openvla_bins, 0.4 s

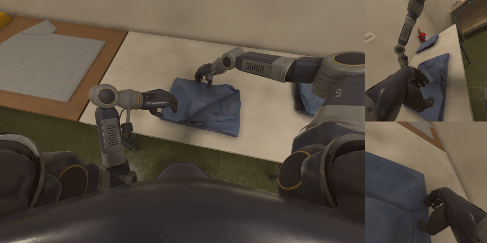R 111 -205 744, 5 46 89, -71 -61 35, 47, tips 15 16 124, 21 78 125, 4 78 125, -12 78 121, -28 80 109. L -60 -37 557, 25 32 92, -91 39 11, 36, tips 15 -21 124, 21 -73 126, 4 -72 125, -13 -73 122, -28 -75 109. Base. Head 0 66. Camera 1458, 0 -40 -91

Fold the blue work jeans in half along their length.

128 131 134 128 128 128 125 128 128 128 128 128 128 128 128 128 128 128 128 128 128 128 128 128 128 128 128 128 97 128 128 128 128 128 128 128 128 128 128 128 128 128 128 128 128 128 128 128 128
